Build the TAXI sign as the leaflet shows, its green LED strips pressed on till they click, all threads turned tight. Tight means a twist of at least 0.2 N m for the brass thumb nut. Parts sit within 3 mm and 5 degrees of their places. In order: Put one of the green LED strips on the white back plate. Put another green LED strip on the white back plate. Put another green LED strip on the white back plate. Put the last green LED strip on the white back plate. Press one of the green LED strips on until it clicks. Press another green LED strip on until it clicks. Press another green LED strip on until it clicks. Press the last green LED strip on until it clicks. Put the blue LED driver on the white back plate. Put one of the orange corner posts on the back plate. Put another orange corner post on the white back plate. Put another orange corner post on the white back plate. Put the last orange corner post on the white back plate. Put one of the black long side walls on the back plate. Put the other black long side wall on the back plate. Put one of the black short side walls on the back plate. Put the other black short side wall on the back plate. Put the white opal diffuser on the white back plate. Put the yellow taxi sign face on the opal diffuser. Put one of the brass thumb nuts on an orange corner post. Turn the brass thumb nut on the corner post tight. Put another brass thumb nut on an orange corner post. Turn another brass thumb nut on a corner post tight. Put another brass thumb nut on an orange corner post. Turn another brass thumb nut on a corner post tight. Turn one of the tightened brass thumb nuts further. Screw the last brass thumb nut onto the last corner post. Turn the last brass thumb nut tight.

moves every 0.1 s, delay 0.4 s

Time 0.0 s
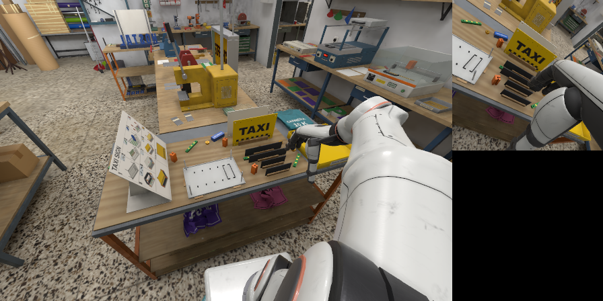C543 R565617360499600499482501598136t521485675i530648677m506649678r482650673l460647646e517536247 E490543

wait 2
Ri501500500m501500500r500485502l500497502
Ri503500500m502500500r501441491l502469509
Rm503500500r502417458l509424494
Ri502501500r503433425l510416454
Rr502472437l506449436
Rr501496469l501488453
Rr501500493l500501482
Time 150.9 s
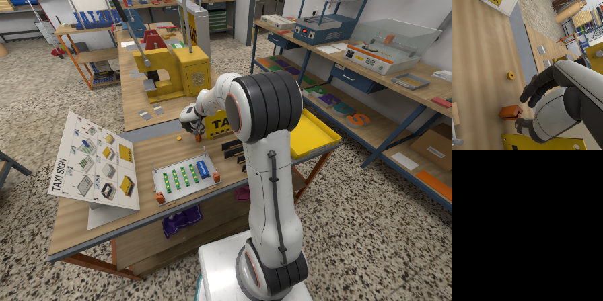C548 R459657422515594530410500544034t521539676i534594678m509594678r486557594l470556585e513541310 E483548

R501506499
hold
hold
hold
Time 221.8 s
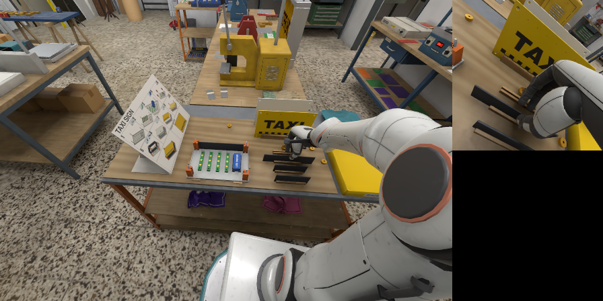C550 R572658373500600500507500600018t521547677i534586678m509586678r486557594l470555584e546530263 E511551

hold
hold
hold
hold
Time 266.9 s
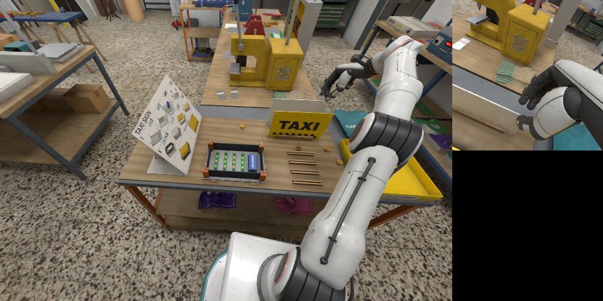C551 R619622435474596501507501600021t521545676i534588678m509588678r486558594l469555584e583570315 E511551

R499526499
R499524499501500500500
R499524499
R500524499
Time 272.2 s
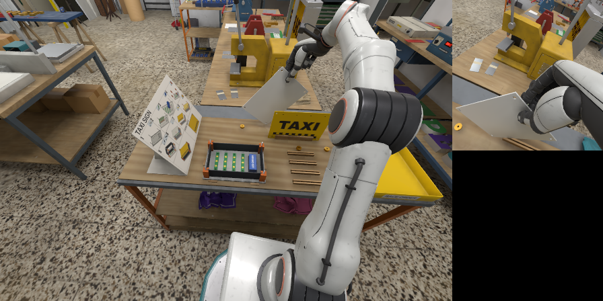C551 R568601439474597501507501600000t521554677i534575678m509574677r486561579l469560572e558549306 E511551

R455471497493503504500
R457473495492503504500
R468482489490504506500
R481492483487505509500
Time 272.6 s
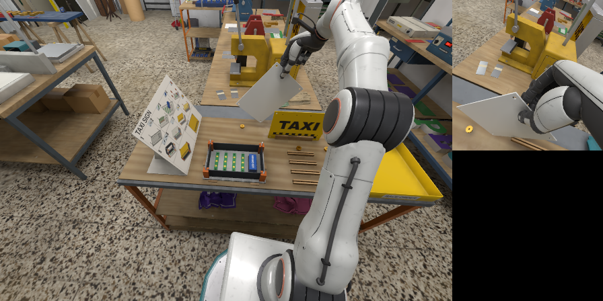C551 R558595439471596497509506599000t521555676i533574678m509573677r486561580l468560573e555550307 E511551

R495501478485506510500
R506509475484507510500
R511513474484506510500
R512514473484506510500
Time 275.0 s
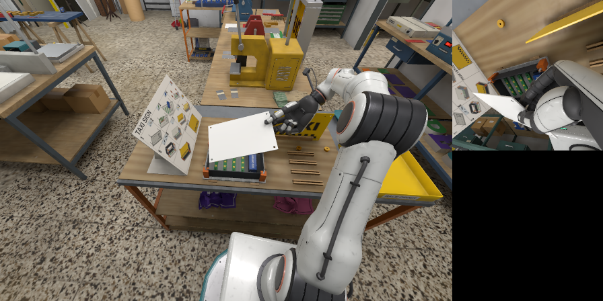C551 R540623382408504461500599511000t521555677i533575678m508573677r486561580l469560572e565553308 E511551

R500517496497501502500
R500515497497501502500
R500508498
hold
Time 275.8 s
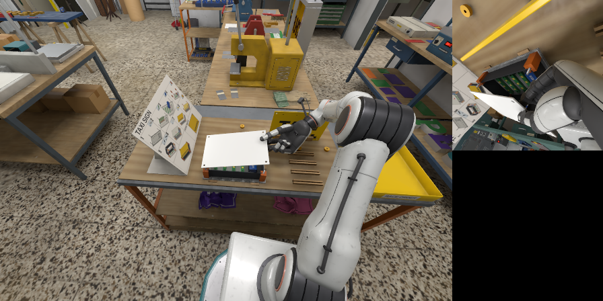C551 R538640377406489468490599494000t521555677i533574678m509574678r486561580l469560572e568559313 E511551

hold
hold
hold
hold
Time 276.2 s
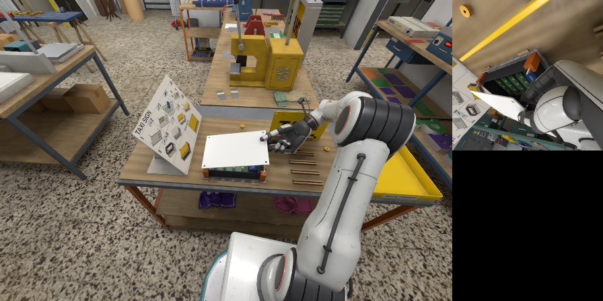C551 R538640377406489468491599494000t521555677i533574678m509574678r486561580l469560572e568559313 E511551

hold
R501500500499501500500
R501501501498502499500
R501503500499501499500
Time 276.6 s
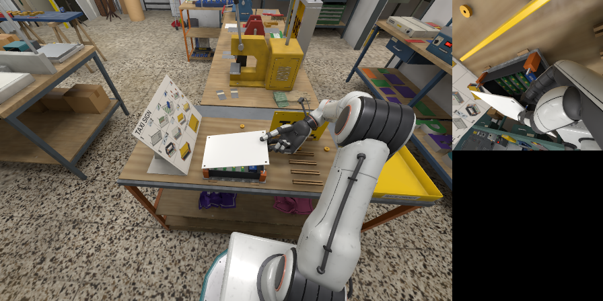C551 R538640377406489468491599494000t521555677i533574678m509574678r486561580l469560572e568559313 E511551

R500505499i498489496m499491496
R500506499
R500505499
R500505499
R500505499
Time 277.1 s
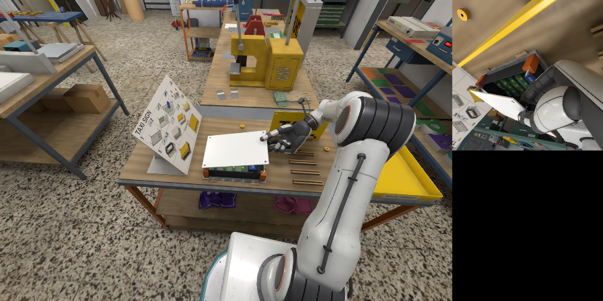C551 R538641377405491470493599492000t521555677i533574678m509574678r486561580l469560572e568559313 E511551

hold
hold
hold
R500501499502500495500
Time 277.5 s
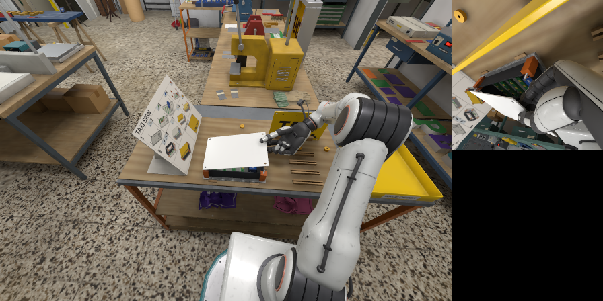C551 R538643377405491470493599493000t521555677i534574678m509574678r486561580l469560572e569560314 E511551

R501504499505500489500
R500504498506500486500
R500505498506499486500
R500505498506499486500
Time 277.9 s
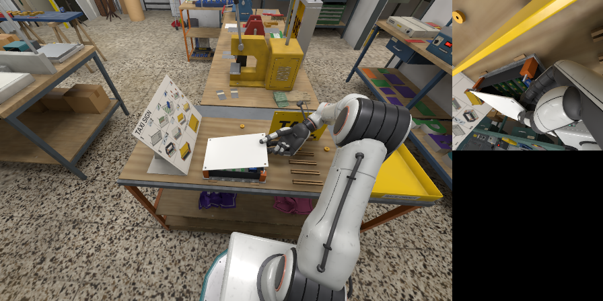C551 R538644377405491470493599493000t521555677i534574678m509574678r486561580l469560572e569560314 E511551

R501505498506500486500
R500504498506500487500
R500503499505499488500t501518494i498491497m499493497
Rt500506498i499497499m500497499
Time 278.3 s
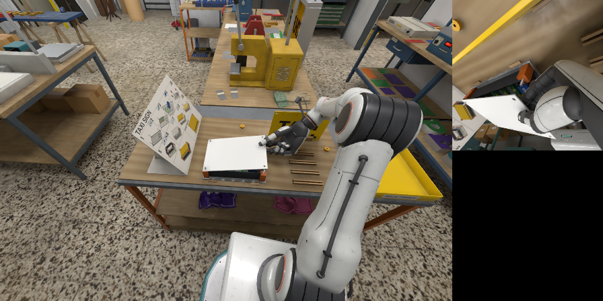C550 R538648377406511469511599501000t521555676i534574678m509574678r486561580l469560572e565554309 E511551

R500499499501500497500t500499500i500500499m500500499
Rt500498500i500501499m500501499
Rt500498500i500501500m500501500
Rt500498500i500502500m500502500
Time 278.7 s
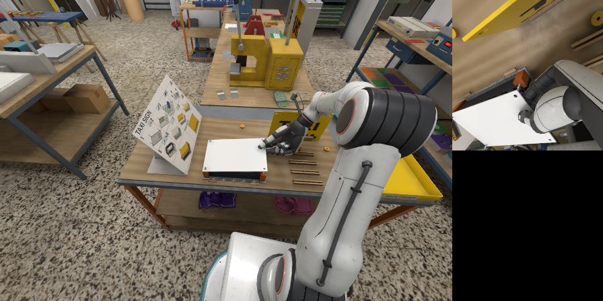C550 R539651377410531470530595509000t521556676i534575678m509574678r486561580l469560572e560548303 E511551

Rt500495500i500506500m500507500r500499502l500499502
Rt500496500i499506499m500508499r500500505l500500504
Rt500498500i499505499m500506499r500498505l500499505
Rm500502500r500495506l501497508
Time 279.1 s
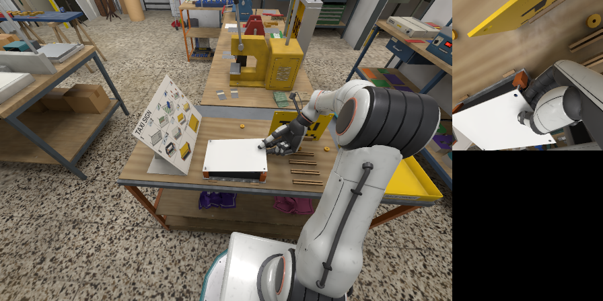C550 R539652377411534470532594510002t521554676i534578678m509576678r486561580l469560572e559547302 E511551

Rm500499500r500497506
Ri500499500m500498500r500498505l501499503
Ri500498500m500498500l501500502
Rm500498500r500500503l501500502
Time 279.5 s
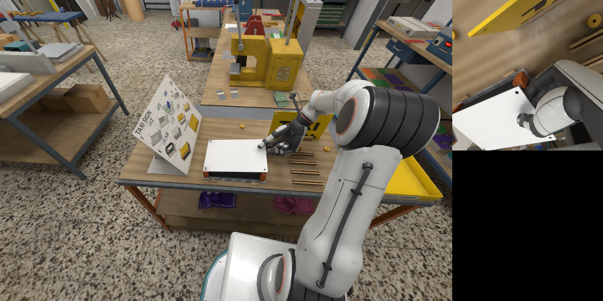C550 R539652377411534470532594510014t521549676i533585678m509585678r486560584l468559576e559547302 E511551

Ri500498500
Ri500498500r500501502l500499501
R501500498500503499500m500498499
R504500496501509498500i500498500
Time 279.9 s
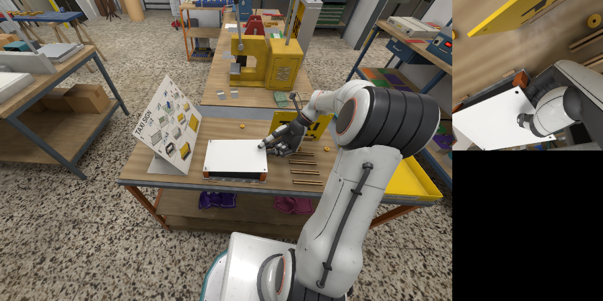C550 R539652377411534470532594510014t521550677i533585678m509584678r486556591l469556583e559547302 E511551

R508500494501513497500
R510500494501513497500
R510503496500510497500
R509505497500507498500i500499500
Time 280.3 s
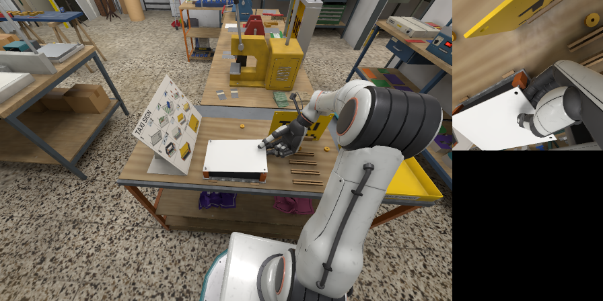C551 R539652377410535473534594508013t521549677i534584678m509583678r486557593l469555584e559546301 E511551

R508507498500504499500m499500500
R507508498500502500500
R507508498
R508505498m500501500
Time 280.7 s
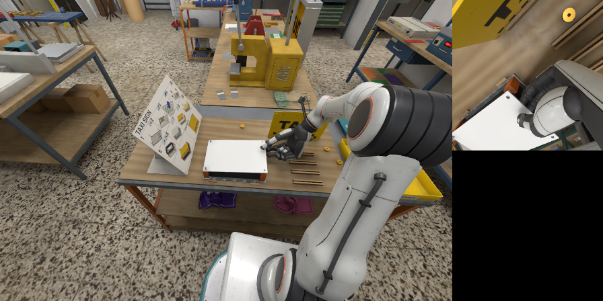C550 R543653376408538489538592503012t521549677i534583678m509583678r486557593l469555584e559542295 E511551

R511499498500500498500
R514491498501500496500i500501500m501500500
R515486498501500495500
R515485498500500494500
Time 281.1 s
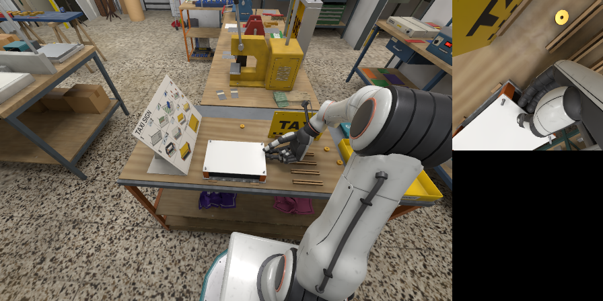C550 R546657376408538492538592502012t521549677i534582678m508583678r486557593l469555584e560543295 E511551

R511489498500500495500
R505494499
hold
hold
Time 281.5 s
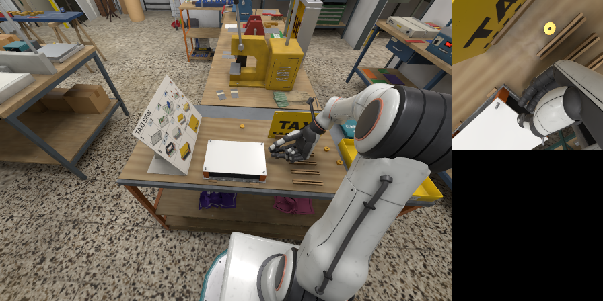C550 R553654375410544493544590503012t521549677i534583678m509583678r486557593l469555584e560542293 E511551

hold
R501487499503497499500
R503474501506495498500
R509466504509492497500
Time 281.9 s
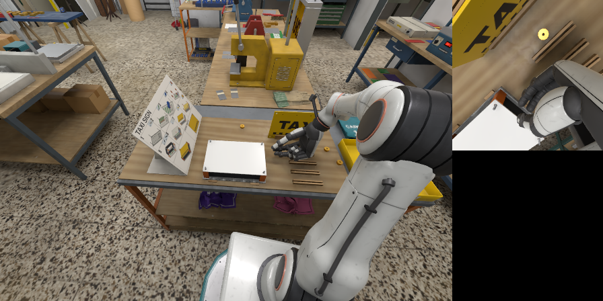C550 R555652375412547493547588503012t521549677i534583678m509583678r486557593l469555584e560541291 E511551

R515467508511490496500t501497500i500503500m500503500
R520473512512489495500t501495500i500505500m500505500
R523478513513489495500
R526482514513489496500t500498500
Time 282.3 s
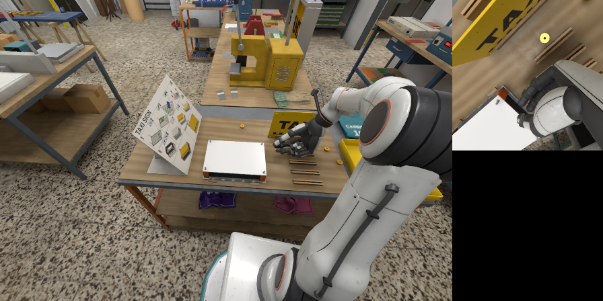C550 R556645376413549491548587511012t521549677i534583678m509583678r486557593l469555584e559539289 E511551

R527484514513490496500
R527486514513490496500
R526485514513489495500
R526485514513490495500
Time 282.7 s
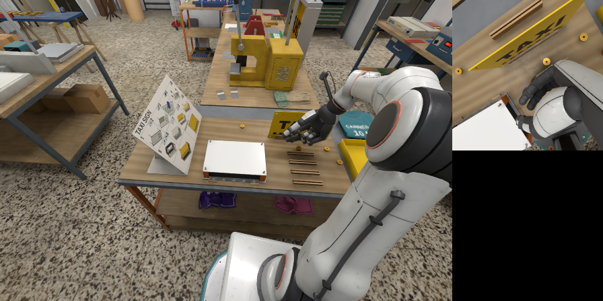C550 R565634381419557487550579535022t522545677i534588678m509588678r486557593l469555584e559538286 E511551

R527485514513490495500
R527486513513490496500
R527485514514490496500
R526485513513490495500
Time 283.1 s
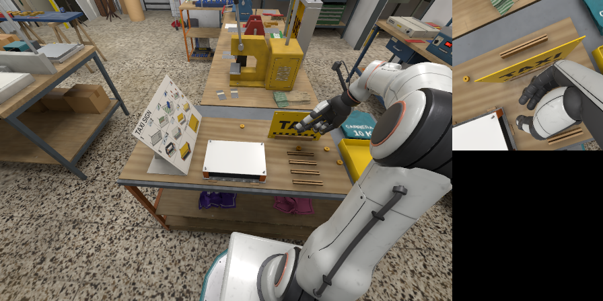C550 R578628388426565485547567557022t522545677i534588678m509588678r486557593l469555584e562539287 E511551

R526485513513490495500
R527485514513490495500
R526486513513490496500
R526486513513490496500
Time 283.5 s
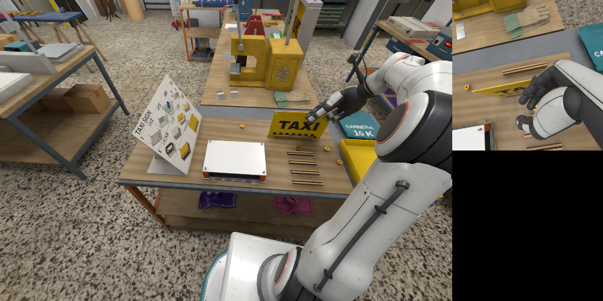C550 R590623395433573487540551576022t522545677i534588678m509588678r486557593l469555584e566542289 E511551

R526486513513490496500
R526489513513490496500
R524493512513490496500
R521504510513491496500
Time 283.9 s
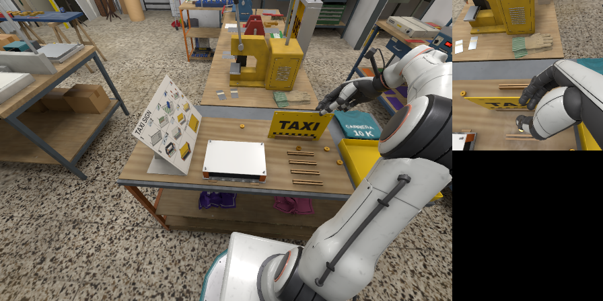C550 R602617402440579491529532590022t522545677i534588678m509588678r486557593l469555584e572545293 E511551

R517514508512492496500
R509520504508494498500
R503519501505497499500
R500511499502499499500
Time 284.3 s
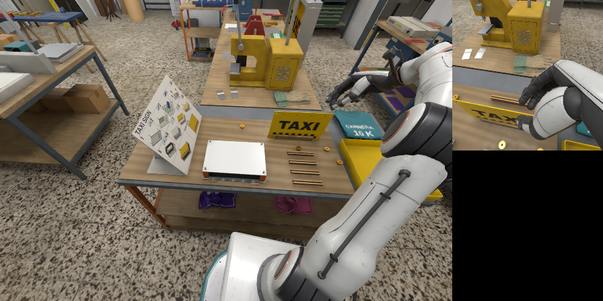C550 R614613408447585497514512598022t522545677i534588678m509588678r486557593l469555584e580551297 E511551

hold
R499499499
hold
hold
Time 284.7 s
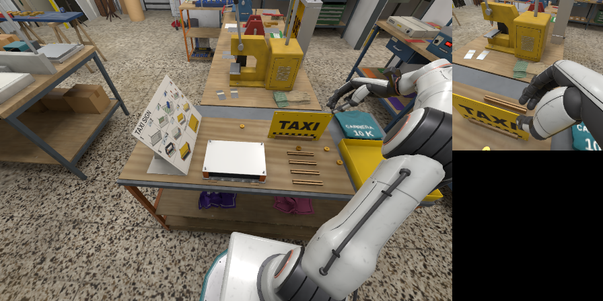C551 R618622410449586502506501600022t522545677i534588678m509588678r486557593l469555584e584555299 E511551

R499499499
hold
R498499499
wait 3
R500510499501500500500
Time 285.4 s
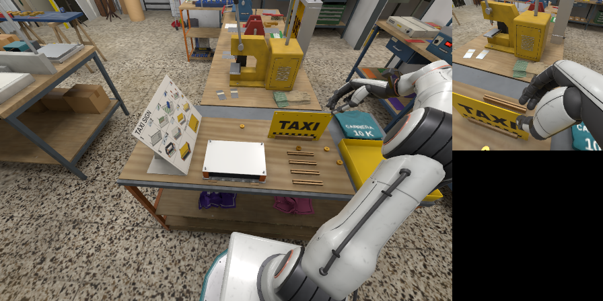C550 R618622410450586502507501600022t522545677i534588678m509588678r486557593l469555584e584555299 E511551

R500521499
R499526499
R499525499
R499526499500501500500
R499525499
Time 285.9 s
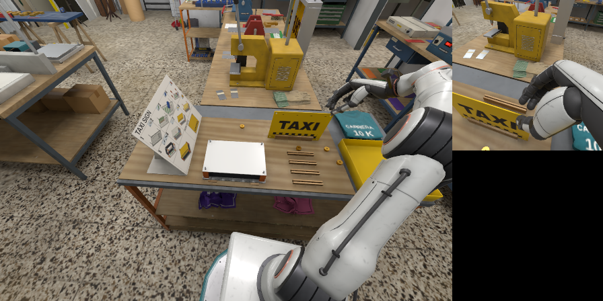C550 R618623410450586503507501600022t522545677i534588678m509588678r486557593l469555584e584555299 E511551

R499522499
R500518499
R499510499
hold
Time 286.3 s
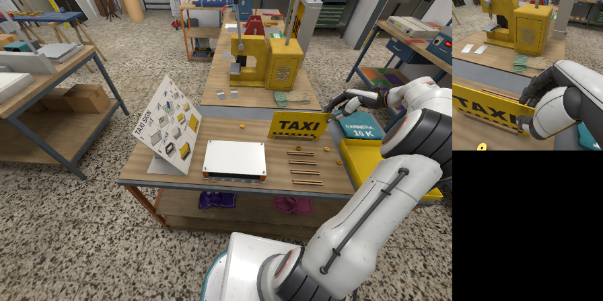C550 R618635410449586503507501600022t522545677i534588678m509588678r486557593l469555584e585557300 E511551

hold
hold
hold
Rt500505500i500494500m500495500
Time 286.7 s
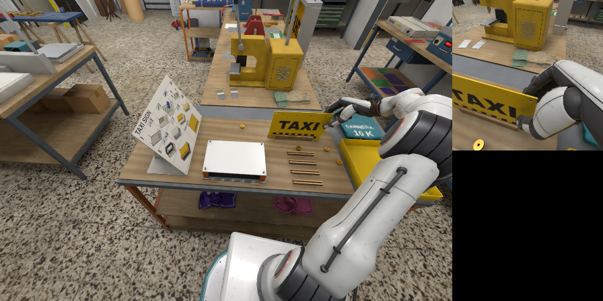C551 R617644410449586503507501600022t522545677i534588678m509588678r486557593l469555584e586559301 E511551

hold
Rt500505500i500494500m500495500
Rt500504500i500494500m500495500
Rt500504500i500494500m500495500
Rt500504500i500494500m500495500
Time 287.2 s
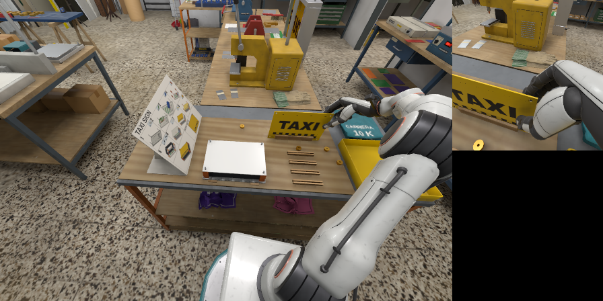C550 R617643410450586503507501600020t522546677i534587678m509587678r486557593l469555584e586559301 E511551

Rt500504500i500495499m500495500
Rt500504500m500495500
Rt500503499i499497499m500499499
Rt500508497i499496499m499498498r500501497l501501498
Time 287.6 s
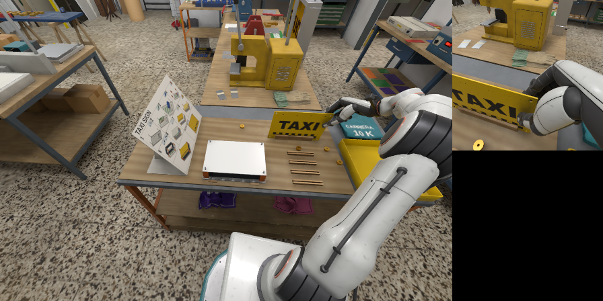C550 R617643410450586503507501600006t522552677i534578679m509579678r486557593l469555584e586559301 E511551

Rt501512496i498494498m499496497r500500496l501501496
Rt501512496i498493498r500500496
Rt501512496m500495498r500500496l501501496
Rr500500496l501501497
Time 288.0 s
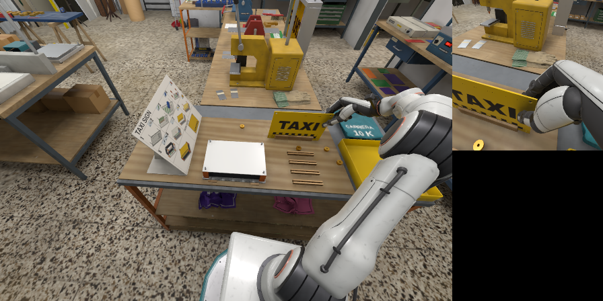C550 R617643410450586503507501600000t522554677i534575678m509576678r486557593l469555584e586559301 E511551

Rr500501496l501501497
Rr500501496l500501497
hold
R496493499r499501496l500501497
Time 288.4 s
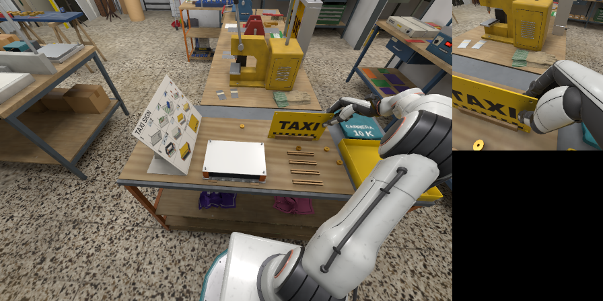C550 R617643410449586503507501600000t522555676i534574679m509575677r486557588l470557579e586559301 E511551

R489481499
R481470500r499501497l500501497
R475464501
R473463501i499493497r500502499
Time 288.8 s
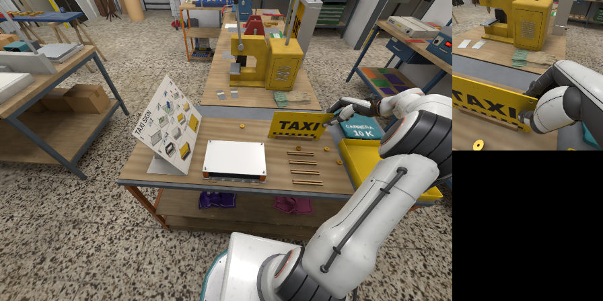C551 R617643410449586503507501600000t521555676i534574679m509575677r486558583l470558575e586559301 E511551

R471466501
R469468502
R465469502
R464471502
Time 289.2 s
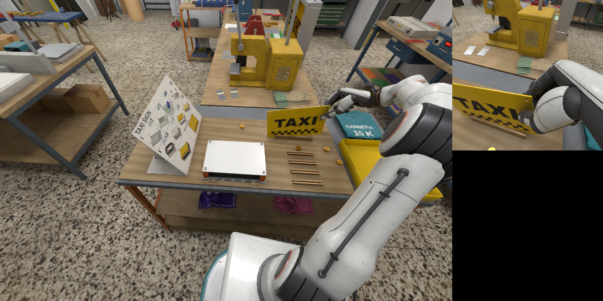C550 R609630411450586503508500600000t521555676i534575679m509575677r486559580l469559572e580553298 E511551

R464474502500499501500
R470476501
R480477500
R490482500
